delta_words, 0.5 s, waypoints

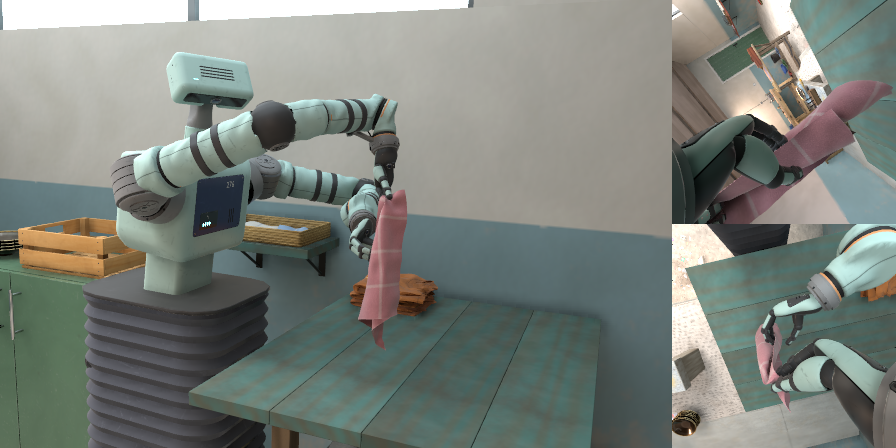R 112 151 1277, 13 46 -88, 6 88 47, 0, tips 11 36 105, 18 45 106, 3 42 107. L 103 279 1293, 65 30 -70, 73 0 68, 22, tips 13 -22 105, 18 -57 105, 3 -57 105. Base. Camera 1324, 0 16 99, 100 -3 0

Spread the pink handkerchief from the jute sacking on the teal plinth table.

R right 0 open 1t502513496i499493497m501494497 L right 3 down 22 away 2 tipaway 0 close 1t500500500i500501500 B500501500
